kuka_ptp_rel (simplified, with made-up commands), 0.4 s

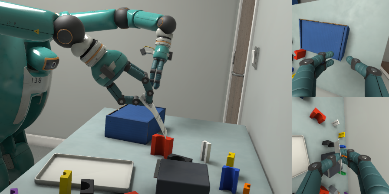R joints 86 87 -78 84 119 -33 -8, 644 -380 209, 70 37 -61, 64 6 77, 0, tips 0 -7 144, 12 6 146, -12 7 146. L joints 104 53 -84 75 117 -77 -43, 553 123 158, -3 -28 -96, -10 96 -28, 30, tips 0 23 145, 12 -24 146, -12 -24 146. Torso joints 474. Base. Camera 851 -1198 393, -24 95 -21, 96 26 9

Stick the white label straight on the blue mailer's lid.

R: PTP_REL {A1 9.61, A2 -0.09, A3 -10.19, A4 17.48, A5 -30.41, A6 5.24, A7 38.69}
L: PTP_REL {A1 -0.81, A2 -2.08, A3 0.85, A4 -3.84, A5 0.23, A6 -3.07, A7 -7.85}
L: GRIP(27.7)
L: SET_thumb({thumb_x 0.0, thumb_y 2.5, thumb_z 0.1})
L: SET_index({index_x 0.0, index_y 1.2, index_z 0.3})
L: SET_middle({middle_x 0.0, middle_y -0.4, middle_z 0.8})
